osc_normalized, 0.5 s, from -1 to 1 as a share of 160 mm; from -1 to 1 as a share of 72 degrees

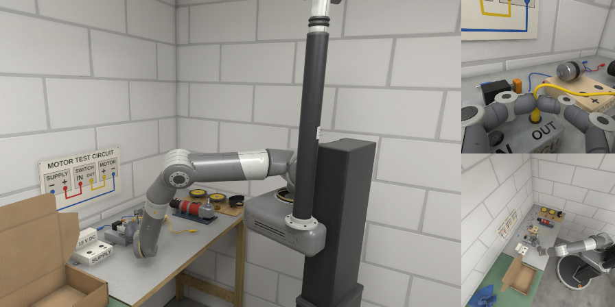R 750 244 933, 95 -31 -9, -31 -95 1, 0, tips 0 -14 159, 30 112 167, 0 8 160, -30 116 164. Base. Camera -461 848 1561, 69 -69 -22, -71 -71 3

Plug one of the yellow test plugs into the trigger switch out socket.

[0.001, 0.001, 0.007, 0.000, 0.000, 0.000, 1.00, 0.000, -0.031, 0.014, 0.000, 0.014, -0.010, 0.000, 0.041, 0.021, 0.000, 0.019, -0.020, 0.000, 0.000, 0.000]
